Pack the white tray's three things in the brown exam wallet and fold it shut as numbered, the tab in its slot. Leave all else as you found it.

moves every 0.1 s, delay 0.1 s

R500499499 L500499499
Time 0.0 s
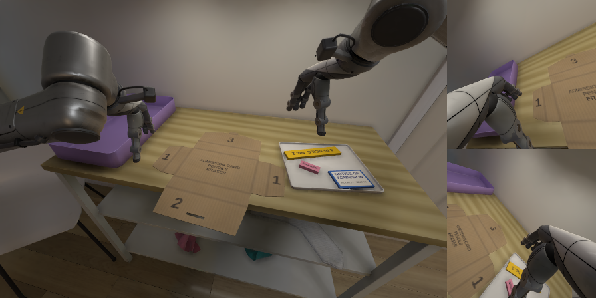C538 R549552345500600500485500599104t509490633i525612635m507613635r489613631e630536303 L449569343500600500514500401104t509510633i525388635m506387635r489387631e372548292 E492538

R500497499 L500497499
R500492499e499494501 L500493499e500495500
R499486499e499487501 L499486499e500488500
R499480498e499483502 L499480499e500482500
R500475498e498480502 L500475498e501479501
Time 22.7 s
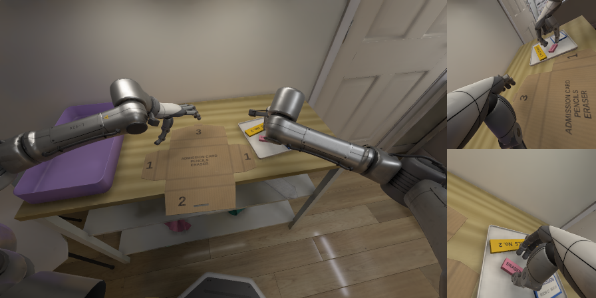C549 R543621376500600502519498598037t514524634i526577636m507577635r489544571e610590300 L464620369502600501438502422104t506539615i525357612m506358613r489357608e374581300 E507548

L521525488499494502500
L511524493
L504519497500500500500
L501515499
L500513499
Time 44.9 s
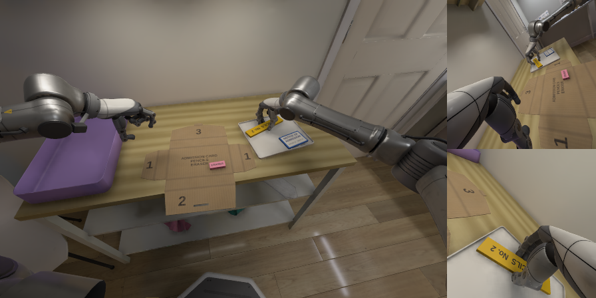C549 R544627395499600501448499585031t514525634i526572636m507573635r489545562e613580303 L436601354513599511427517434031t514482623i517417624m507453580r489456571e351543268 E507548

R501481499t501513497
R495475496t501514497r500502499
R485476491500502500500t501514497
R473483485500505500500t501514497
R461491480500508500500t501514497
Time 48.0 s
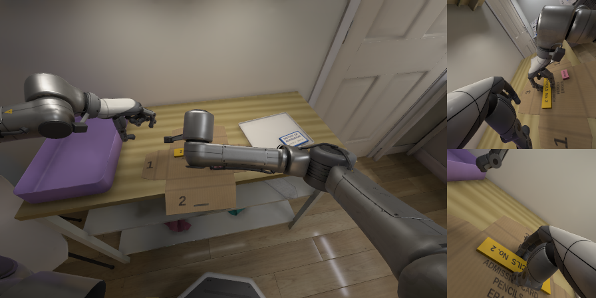C549 R478628361500600501489499599032t514525634i526572636m507573635r489547560e567593314 L436601354513599511427517434031t514482623i517417624m507453580r489456571e352543269 E507548

R500497499
R501494499t500500499i500501500m500501500
R501491499t500499500i500501500m500501500
R502484499t499496500i500505500m500505500
R506478500t499493500i500510500m500508500r500498505
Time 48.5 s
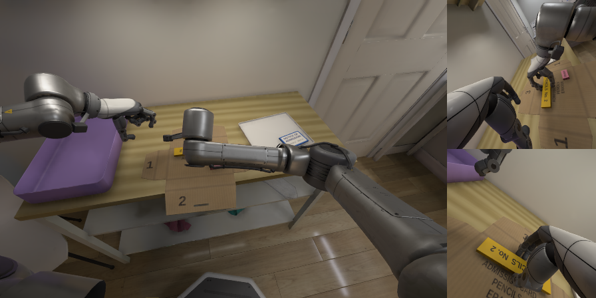C549 R478625361500600502489498599036t514522634i526574636m507575635r489547560e566592315 L436601354513599511427517434031t514482623i517417624m507453580r489456571e352543269 E507548

R520480503500498500500t499491500i500512500m500511500e518488504
R535486505500496500500t498491500i500512500m500511500r500499506e534491500
R547492507500494500500t498490500i500511499m500511500r500499506e545495495
R554496508500494500500t498490500i500510500m500511500r500499505e551496490
R557497509500494500500t499494500i500507500r500499504e552495486
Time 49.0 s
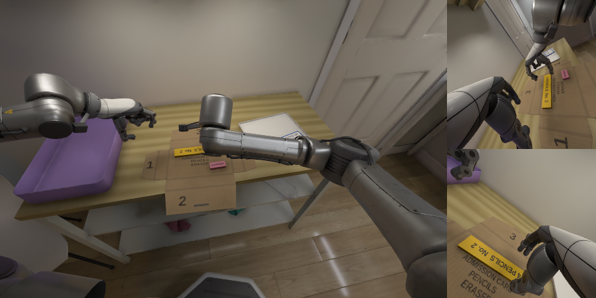C549 R494617364500600502482498598067t512509634i526592636m507591635r489544569e586588313 L436601354513599511427517434031t514482623i517417624m507453580r489456571e352543269 E507548

R556498509500494500500e551494483
R556498509500494500500
R556498509500494500500
R557498509500495500500t500501500
R557497509500495500500
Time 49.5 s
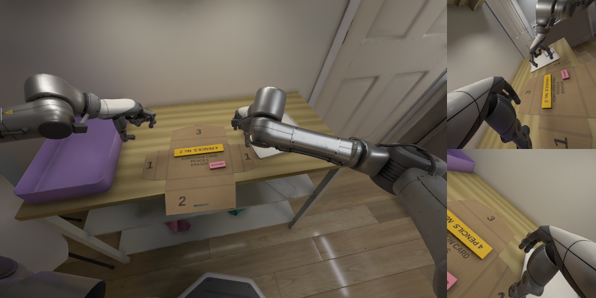C549 R524617370500600502471498596076t511504634i526597636m507597635r489544571e612585302 L436601354513599511427517434031t514482623i517417624m507453580r489456571e351543269 E507548

R557498509499494500500
R556498509500494500500e536482477
R557498509500494500500e533481477
R556498508500494500500
R551500508500495500500
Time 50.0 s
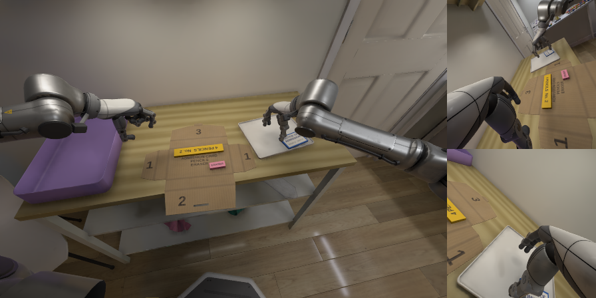C549 R554616375500600502461498592076t511505634i526597636m507597635r489544571e631576289 L436601354513599511427517434031t514482623i517417624m507453580r489456571e351543268 E507548

R543503507500496500500
R528510504
R513514501
R503511499
hold
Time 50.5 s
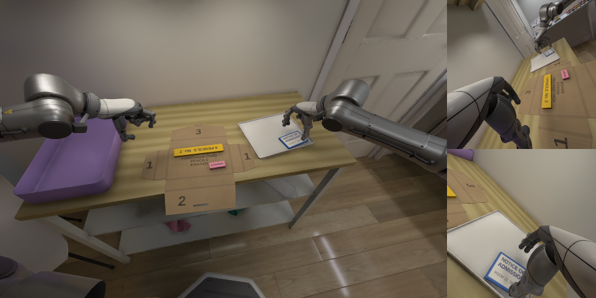C549 R569621378499600501456498590076t511505634i526597636m507597635r489544571e635575284 L436601355513599511427517434031t514482623i517417624m507453580r489456571e351543269 E507548

hold
hold
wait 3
R500505499
R500510499
R500512499
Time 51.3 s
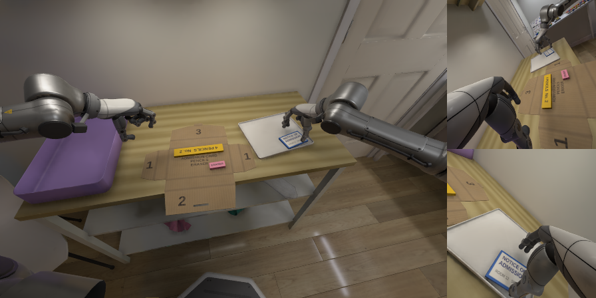C549 R569623378499600502456498590076t511505634i526597636m507597635r489544571e635577284 L436601355513599511427517434031t514482623i517417624m507453580r489456571e351543269 E507548

R501509500
R501504499
R500501499
R498499502
R497499506
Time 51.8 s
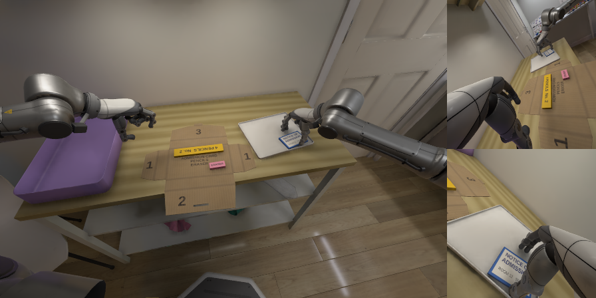C549 R569626378500600502456498590076t511505634i526597636m507597635r489544571e634578284 L436601355513599511427517434031t514482623i517417624m507453580r489456571e351543269 E507548

R496499508
R496499508
R497499507
R497499506
R498499504
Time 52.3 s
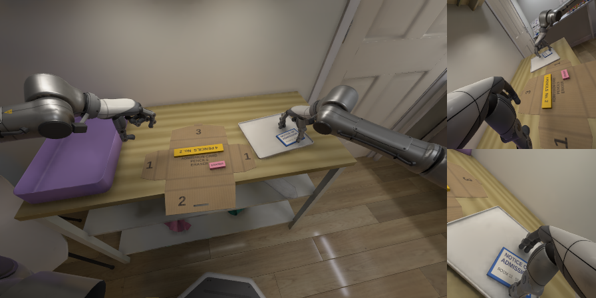C549 R567626382499600501456499590076t511505634i526597636m507597635r489544571e631578288 L436601354513599511427517434031t514482623i517417624m507453580r489456571e351543269 E507548

hold
R500495499
R501492498
R503493494
R505496490
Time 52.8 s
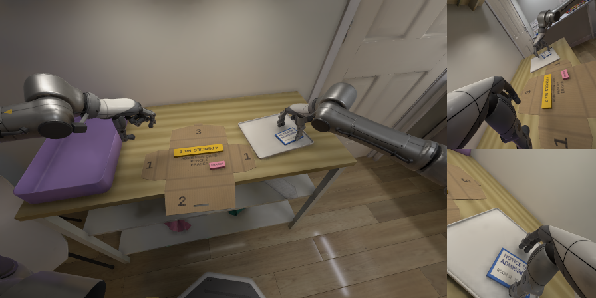C549 R567624383500600502456498590076t511505634i526597636m507597635r489544571e631577287 L436601354513599511427517434031t514482623i517417624m507453580r489456571e351543268 E507548

hold
R502500497
hold
hold
hold
